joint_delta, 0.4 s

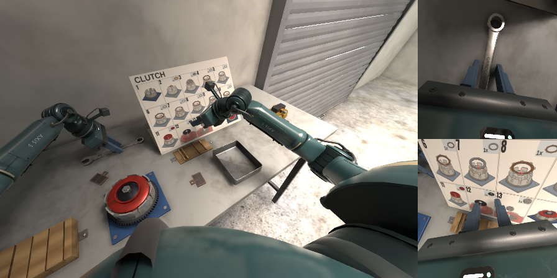R joints 43 39 -38 105 -125 63 3, 571 -139 106, 59 48 -65, 64 -77 1, 30. L joints 66 26 -58 53 -99 79 -59, 623 185 15, 10 -41 -91, -97 -23 0, 33. Torso joints 382. Base. Head -19 44. Camera 106 -27 464, 68 -24 -69, -33 -94 0

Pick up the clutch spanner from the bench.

R501499499497500500499500 L498497499494500497496467 B500500500 E500500
